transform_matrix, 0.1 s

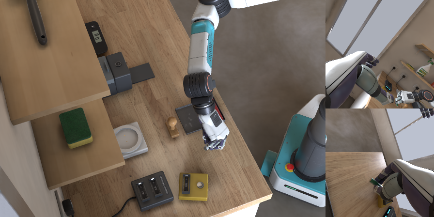R 506 -359 82, 25 -16 -95, 25 96 -10, 7, tips 16 36 121, 23 58 122, 8 58 122, -8 28 64, -17 31 56. L 516 44 300, -1 -99 -16, -100 3 -9, 93, tips 15 10 122, 21 -103 119, 4 -105 123, -13 -106 119, -28 -102 98. Camera 1232 -144 1435, -49 -25 -84, -42 91 -3
right matrix: -0.934 0.254 0.253 0.506 0.217 0.962 -0.165 -0.359 -0.285 -0.099 -0.953 0.082; gripper: 0.007; thumb: 0.016 0.036 0.121; index: 0.023 0.058 0.122; middle: 0.008 0.058 0.122; ring: -0.008 0.028 0.064; little: -0.017 0.031 0.056
left matrix: -0.092 -0.996 -0.011 0.516 -0.160 0.026 -0.987 0.044 0.983 -0.089 -0.162 0.300; gripper: 0.093; thumb: 0.015 0.010 0.122; index: 0.021 -0.103 0.119; middle: 0.004 -0.105 0.123; ring: -0.013 -0.106 0.119; little: -0.028 -0.102 0.098

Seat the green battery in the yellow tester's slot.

right matrix: -0.822 0.467 0.325 0.531 0.424 0.884 -0.196 -0.361 -0.379 -0.024 -0.925 0.088; gripper: 0.000; thumb: 0.018 0.061 0.109; index: 0.021 0.046 0.117; middle: 0.005 0.044 0.116; ring: -0.008 0.028 0.063; little: -0.016 0.031 0.057
left matrix: -0.092 -0.996 -0.010 0.516 -0.160 0.025 -0.987 0.044 0.983 -0.090 -0.161 0.300
